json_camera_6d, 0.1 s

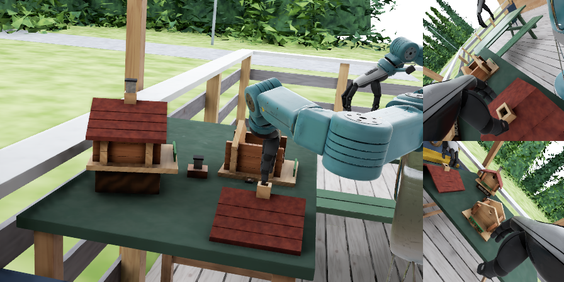R 474 -100 1540, -8 96 27, -99 -9 4, 61, tips 15 9 125, 21 85 126, 4 84 125. L 129 73 1142, -8 96 27, -20 25 -95, 54, tips 15 -12 125, 21 -81 125, 4 -81 125. Base. Camera 497, 8 -96 -27
{"right": {"position": [0.474, -0.100, 1.540], "rotation": [-0.064, 0.266, -0.962, -0.995, -0.095, 0.040], "gripper": 0.061, "thumb": [0.015, 0.009, 0.125], "index": [0.021, 0.085, 0.126], "middle": [0.004, 0.084, 0.125]}, "left": {"position": [0.129, 0.073, 1.142], "rotation": [0.976, 0.131, -0.171, -0.200, 0.252, -0.947], "gripper": 0.054, "thumb": [0.015, -0.012, 0.125], "index": [0.021, -0.081, 0.125], "middle": [0.004, -0.081, 0.125]}, "base": [0.000, 0.000, 0.000]}

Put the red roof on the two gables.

{"right": {"position": [0.474, -0.100, 1.540], "rotation": [-0.064, 0.266, -0.962, -0.995, -0.094, 0.040], "gripper": 0.061, "thumb": [0.015, 0.009, 0.125], "index": [0.021, 0.085, 0.126], "middle": [0.004, 0.085, 0.125]}, "left": {"position": [0.129, 0.078, 1.143], "rotation": [0.977, 0.131, -0.170, -0.199, 0.249, -0.948], "gripper": 0.054, "thumb": [0.015, -0.012, 0.125], "index": [0.021, -0.082, 0.125], "middle": [0.004, -0.082, 0.125]}, "base": [0.000, 0.000, 0.000]}
